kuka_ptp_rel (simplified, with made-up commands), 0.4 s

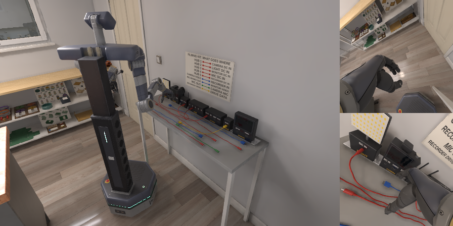R joints -37 -29 46 120 -1 -68 45, 346 -349 82, 5 6 -100, 74 -68 0, 96, tips 15 -11 123, 24 104 125, 6 106 126, -10 41 66, -22 39 59. L joints -24 10 12 106 -26 -104 66, 426 189 109, -4 -22 -98, -46 -86 21, 23, tips 15 -28 124, 23 -66 125, 6 -66 125, -10 -40 66, -21 -39 60. Torso joints 722. Base. Camera -1172 -741 835, 84 21 -49, 21 -98 -5

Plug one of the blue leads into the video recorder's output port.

R: PTP_REL {A1 -2.79, A2 4.82, A3 6.97, A4 -6.67, A5 1.96, A6 2.76, A7 -6.37}
R: GRIP(65.6)
R: SET_thumb({thumb_x 0.2, thumb_y 17.6, thumb_z 0.2})
R: SET_index({index_x -0.3, index_y -16.2, index_z 0.1})
R: SET_middle({middle_x -0.1, middle_y -17.4, middle_z -0.4})
L: PTP_REL {A1 -0.01, A2 -0.06, A3 0.00, A4 0.07, A5 0.01, A6 0.00, A7 0.02}
